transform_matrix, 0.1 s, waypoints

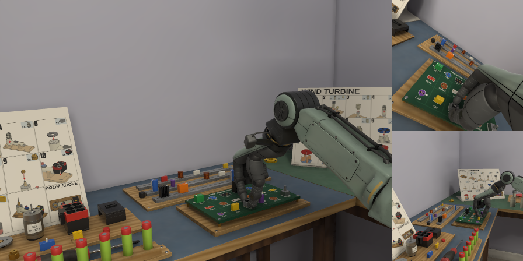R 478 -204 796, 6 -1 -100, 85 -52 5, 4, tips 19 40 148, 22 72 150, 8 54 76, -13 52 67. Base. Camera 130 513 1104, 56 -81 -18, -83 -56 -4
matrix: 0.520 0.852 0.058 0.478 0.854 -0.521 -0.008 -0.204 0.023 0.054 -0.998 0.796; gripper: 0.004; thumb: 0.019 0.040 0.148; index: 0.022 0.072 0.150; middle: 0.008 0.054 0.076; ring: -0.013 0.052 0.067
base: 0.000 0.000 0.000

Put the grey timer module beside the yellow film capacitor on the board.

matrix: 0.521 0.851 0.061 0.478 0.853 -0.522 -0.010 -0.205 0.023 0.058 -0.998 0.796; gripper: 0.006; thumb: 0.019 0.038 0.148; index: 0.021 0.074 0.150
